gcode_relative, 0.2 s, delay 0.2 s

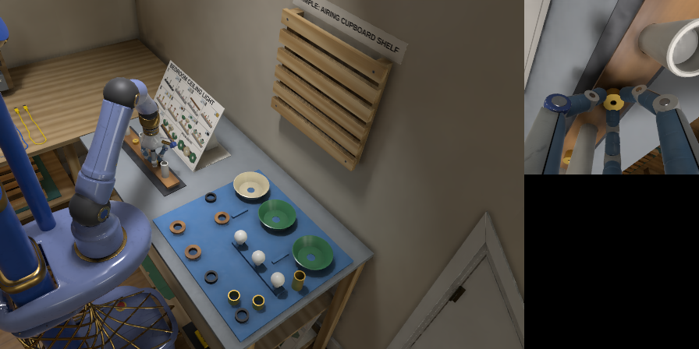R 383 298 50, 0 0 -100, -100 -9 0, 19, tips 0 -15 145, 16 11 146, -15 11 146. Base. Camera -52 -881 1200, 46 54 -70, 81 -58 8

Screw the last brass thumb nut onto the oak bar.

G91 G1 X-0.1 Y-0.9 Z-0.9 A0.1 B0.0 C-25.6 S4.2
